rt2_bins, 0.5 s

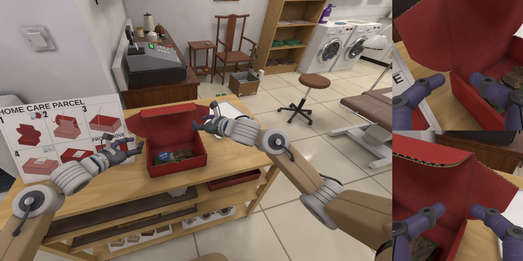R 566 -165 185, 85 31 -42, 36 -93 3, 30, tips 0 -24 146, 0 23 147. L 561 94 137, 74 -57 -36, -62 -79 -1, 30, tips 0 23 146, 0 -23 146. Base. Camera 101 -22 583, 70 -20 -68, -27 -96 0

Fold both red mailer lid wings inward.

0 165 79 117 137 116 206 194 128 128 128 128 128 128 171 148 151 126 127 94 194 128 128 128 128 128 128 128 128 128
